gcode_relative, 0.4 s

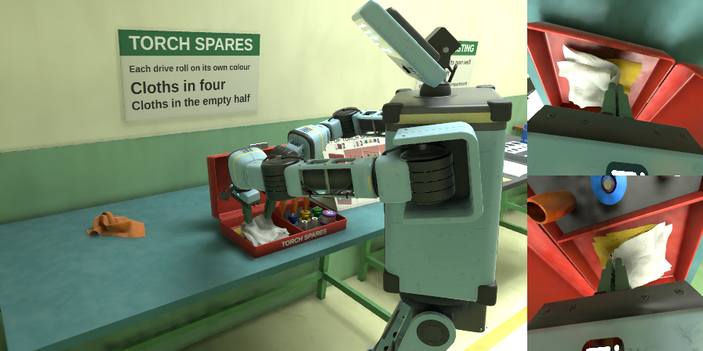R 481 -140 69, 19 14 -97, -80 60 -7, 4. L 523 -70 72, -6 -20 -98, 84 -55 6, 2. Base. Camera 17 1102 665, 34 -88 -32, -93 -37 4

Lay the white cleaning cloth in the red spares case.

T1 G91 G1 X14.3 Y-8.6 Z-15.4 A-2.1 B-3.1 C0.2 S2.4
T2 G91 G1 X14.1 Y-9.0 Z-15.2 A-2.2 B-3.3 C0.0 S0.0
